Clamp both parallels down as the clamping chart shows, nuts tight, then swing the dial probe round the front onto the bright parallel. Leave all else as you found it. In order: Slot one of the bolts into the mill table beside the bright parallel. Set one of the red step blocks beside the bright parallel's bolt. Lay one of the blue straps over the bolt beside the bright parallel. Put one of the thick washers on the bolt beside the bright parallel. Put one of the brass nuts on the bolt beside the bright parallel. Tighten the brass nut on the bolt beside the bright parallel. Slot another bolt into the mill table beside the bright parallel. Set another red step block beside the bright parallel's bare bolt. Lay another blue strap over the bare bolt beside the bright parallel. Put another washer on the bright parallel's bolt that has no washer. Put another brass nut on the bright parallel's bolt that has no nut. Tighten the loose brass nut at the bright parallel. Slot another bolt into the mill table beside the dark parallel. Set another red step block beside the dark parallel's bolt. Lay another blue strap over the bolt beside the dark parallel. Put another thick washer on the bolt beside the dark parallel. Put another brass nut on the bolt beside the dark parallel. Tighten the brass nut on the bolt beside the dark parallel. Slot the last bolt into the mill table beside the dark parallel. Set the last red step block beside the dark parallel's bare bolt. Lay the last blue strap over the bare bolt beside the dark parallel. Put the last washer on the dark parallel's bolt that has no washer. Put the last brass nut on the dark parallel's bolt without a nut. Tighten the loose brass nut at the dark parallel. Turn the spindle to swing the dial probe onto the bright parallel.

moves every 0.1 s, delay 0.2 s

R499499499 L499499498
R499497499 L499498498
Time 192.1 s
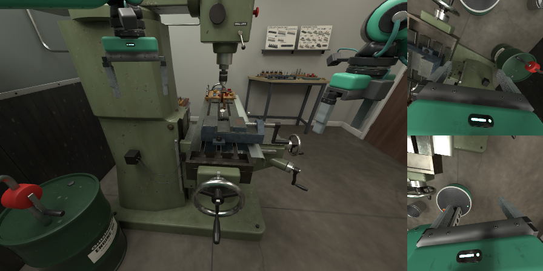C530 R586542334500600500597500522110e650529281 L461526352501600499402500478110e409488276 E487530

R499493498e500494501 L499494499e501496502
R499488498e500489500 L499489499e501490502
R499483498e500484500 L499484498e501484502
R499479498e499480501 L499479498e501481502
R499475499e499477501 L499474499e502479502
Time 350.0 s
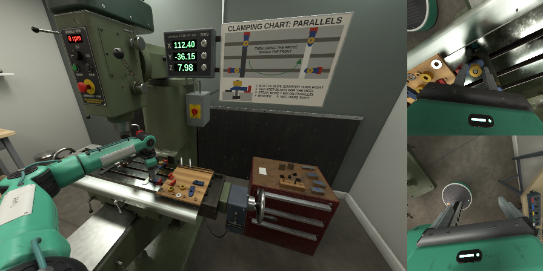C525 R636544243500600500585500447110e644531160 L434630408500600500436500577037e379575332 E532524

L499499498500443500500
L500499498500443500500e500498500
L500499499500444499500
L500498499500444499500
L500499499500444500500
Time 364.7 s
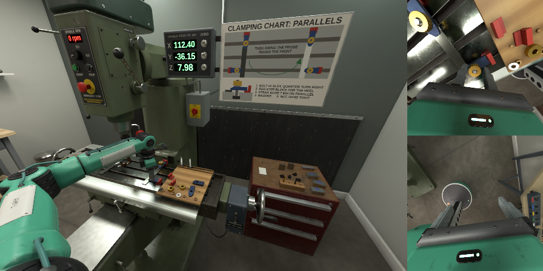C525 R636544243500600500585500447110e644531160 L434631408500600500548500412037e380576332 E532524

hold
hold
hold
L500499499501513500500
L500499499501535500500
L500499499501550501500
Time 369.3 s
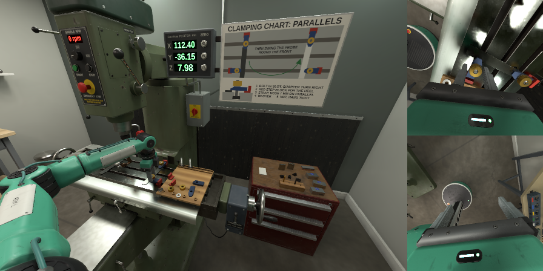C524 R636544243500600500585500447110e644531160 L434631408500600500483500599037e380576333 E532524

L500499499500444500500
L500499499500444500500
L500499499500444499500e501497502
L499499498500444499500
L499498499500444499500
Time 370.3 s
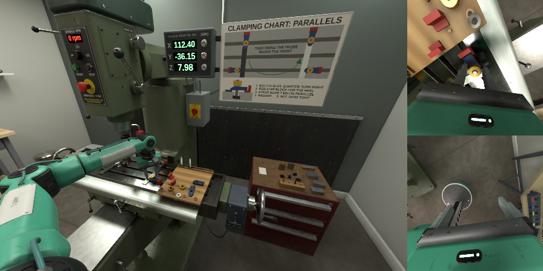C525 R636544243500600500585500447110e644531160 L434631408500600500418500442037e380575333 E532524

L500499499500444500500
L500499499500444499500
L500499499500444499500
L499499499500457500500
L499499499500479500500
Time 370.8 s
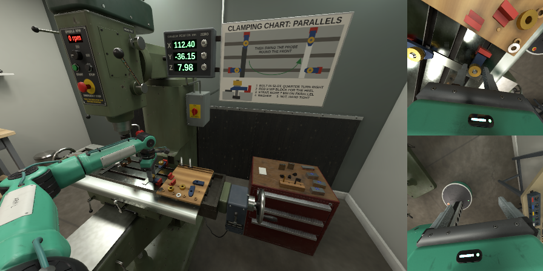C525 R636544243500600500585500447110e644531160 L434631408500600500511500401037e379576332 E532524

hold
hold
L500499499500500500463
hold
hold
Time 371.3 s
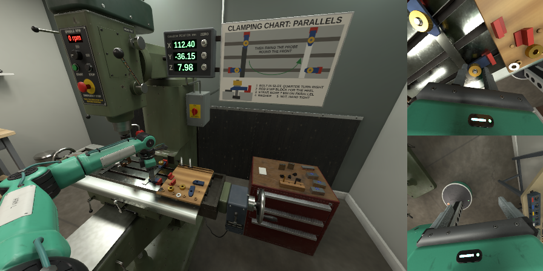C525 R636544243500600500585500447110e644531160 L434631408500600500548500412037e379576332 E532524

hold
L500499499500504500500
L500499498500524500500
L501499498500545500500e500497500
L501499498500554501500
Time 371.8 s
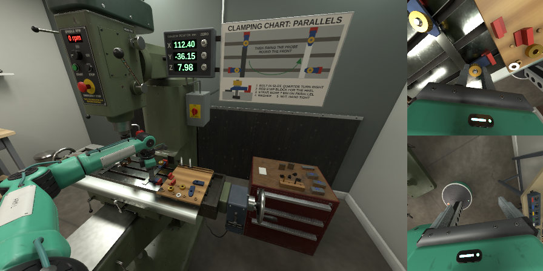C525 R636544243500600500585500447110e644531160 L434631408500600500542500409029e379576332 E532524

L500499498500556501500
L500499498500556500500
L500499498499556500500
L500499498499556500500
L500499498499557500500
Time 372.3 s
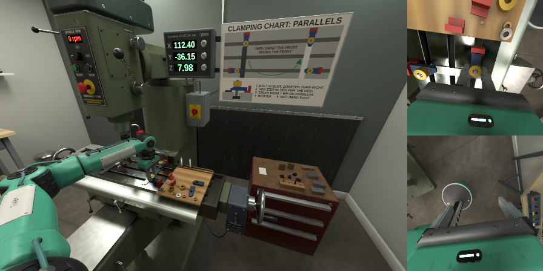C525 R636544243500600500585500447110e644532160 L434631408500600501454501411029e379576332 E532524

L499499498500557501500
L499499498500556501500
L499499498499556501500
L499499498499556501500
L499499498500556501500e502498503
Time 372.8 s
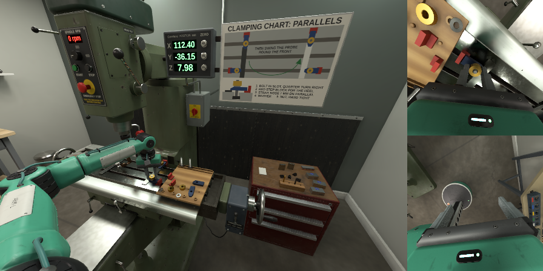C525 R636544243500600500585500447110e644532160 L434631408500600501400500497029e379576332 E532524

L499499498500556501500
L499498498500557501500
L498498498500557501500
L498498498500556501500
L498498498500556501500
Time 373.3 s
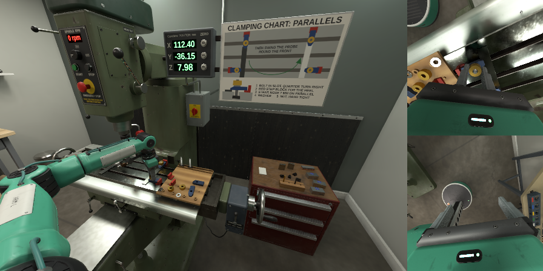C525 R636544243500600500585500447110e644531160 L434631408500600500458500591029e379575332 E532524

L498498498500556500500
L498498498500556500500
L498498499501556500500
L498498499501557500500
L498498499501557501500e501496502
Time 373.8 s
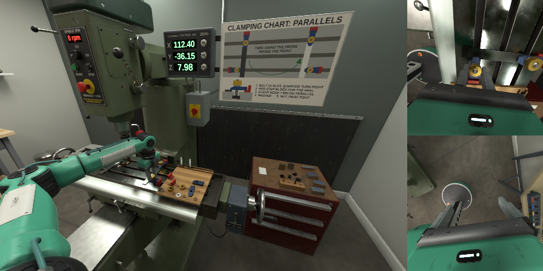C525 R636544243500600500585500447110e644531160 L434631407500600500558500581029e379575332 E532524

L500499499500493500500e502500502
hold
hold
hold
hold
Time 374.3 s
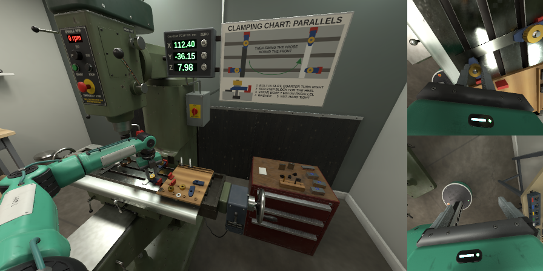C525 R636544243500600500585500447110e644531160 L434631408500600500578500563028e380575333 E532524

L500499499500510500500
L500499499500522500500
L500499499500528500500
L500499499500529500500
L500499498500528500500
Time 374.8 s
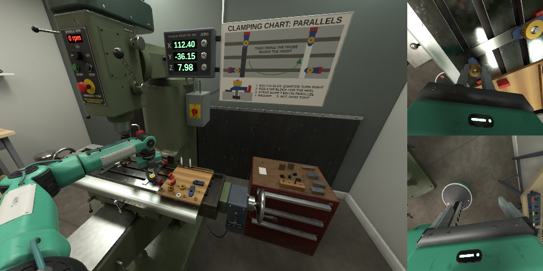C524 R636544243500600500585500447110e644531160 L434631408500600500588500547028e380575333 E532524

L500499498500526500500
L500499498500523500500
L500499499500520500500
L500499499500513500500
hold
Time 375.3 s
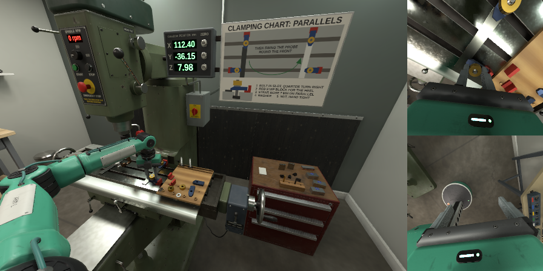C525 R636544243500600500585500447110e644531160 L434631408500600500600500508029e380575333 E532524

L500499499
hold
L500499499500501500510
hold
hold
hold
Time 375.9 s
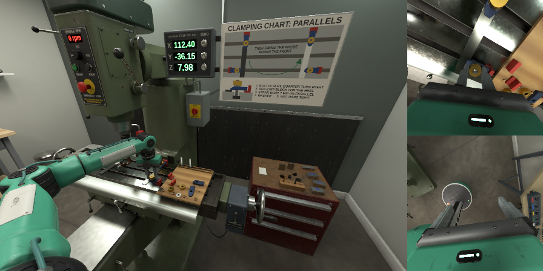C524 R636544243500600500585500447110e644531161 L434631408500600500600500498037e380575333 E532524

hold
hold
L499487499
L500476499
L504475502501497500500
L511479508500492500495
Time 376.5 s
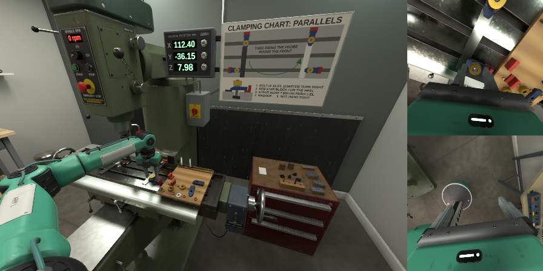C525 R636544243500600500585500447110e644531160 L434626408500600500600500497039e380575333 E532524

L521486517500477500500
L530492524500461500495
L535494528500452500500
L536493529500450500495
L536493529501449500500
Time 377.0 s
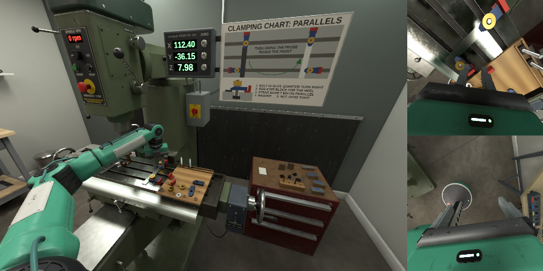C525 R636544244500600500585500447110e644531160 L445620417500600500592500539030e389579341 E532524

L535493528501450500497e546503525
L533494526500453500500
L529494523500458500500
L523496518501468500500
L516497513501477500500
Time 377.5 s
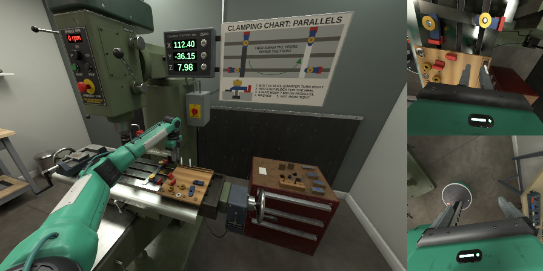C525 R636544243500600500585500447110e644531160 L465616433501600499518501598022e417582356 E532524

L507498506501488500500
L501498501501496500497
L499499499500500500497
hold
hold
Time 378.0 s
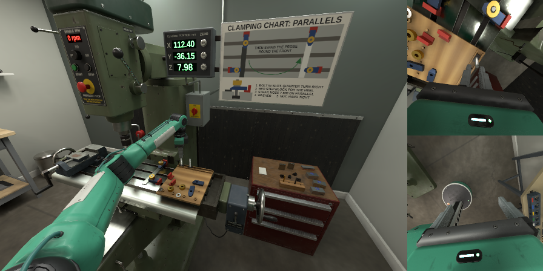C525 R636544243500600500585500447110e644531160 L469616437500600500496500600019e423582359 E532524

hold
hold
hold
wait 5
L497508500501500501500
L496518502
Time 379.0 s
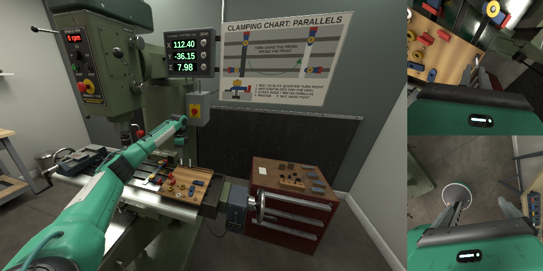C525 R636544243500600500585500447110e644531160 L469616437500600500497500600019e424582359 E532524

L497519502
L499515500
L500509499
hold
L499499499
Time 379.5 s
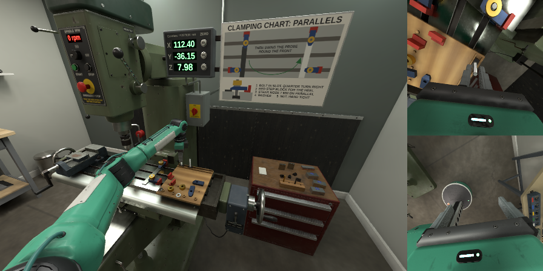C525 R636544243500600500585500447110e644531160 L469624438499600501497499600019e423585358 E532524

L499499499500500500481
hold
hold
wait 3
L499488498
L498478495
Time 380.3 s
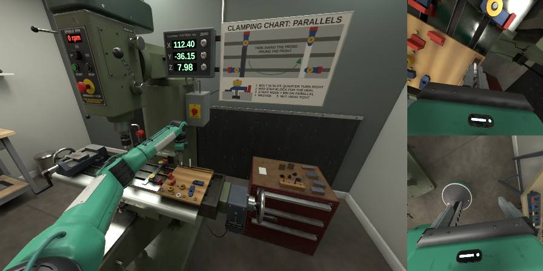C525 R636544243500600500585500447110e644531160 L468624438499600501497499600008e424585358 E532524

L492479488
L485486479
L475493468499500499500e461500485
L467496459
L460498453
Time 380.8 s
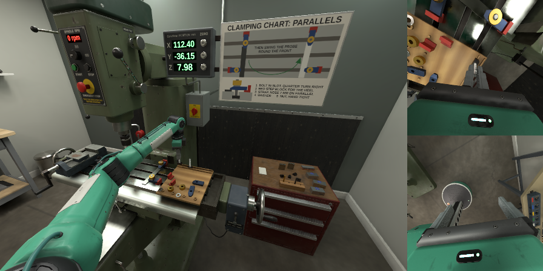C525 R636544243500600500585500447110e644531160 L465617433499600501497499600008e417584356 E532524

L458498449
L458497448
L457497447
L458497448
L459496450
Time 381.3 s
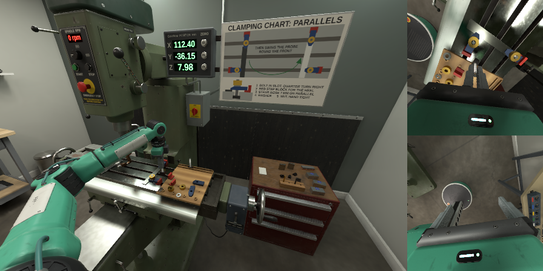C525 R636544243500600500585500447110e644531160 L445616409500600501497499600008e387580339 E532524

L463497454
L469497460
L476498469e483468465
L482498477e490478475
L489499487500499500500e495489486
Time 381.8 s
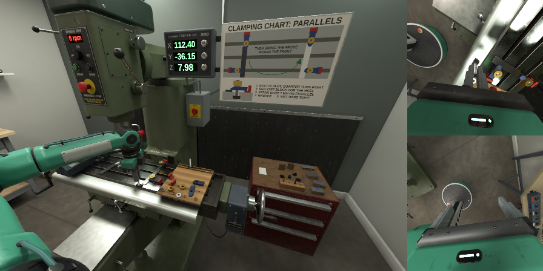C524 R636544244500600500585500447110e645531161 L425615384500600500497500600008e365556313 E532524

hold
L500499499500500500500
hold
hold
B499506500
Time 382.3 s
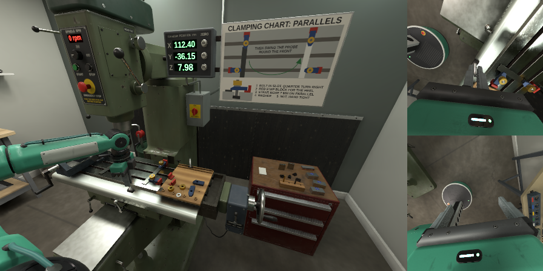C524 R636544244500600500585500447110e645531161 L420615378500600500496500600008e362550306 E532524

B497515500
B495526500
B493536500
B491546499
B490553499
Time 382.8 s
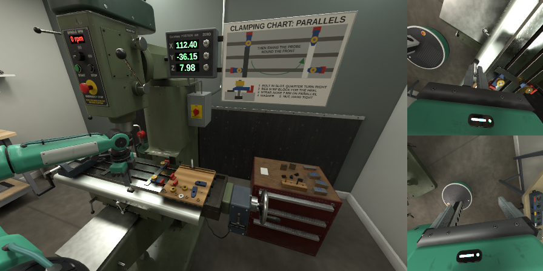C524 R636544244500600500585501447110e643531161 L420614378500600500496500600008e360550306 E532524

B489559500
B488563500
B487565499
B487565499
B488564500
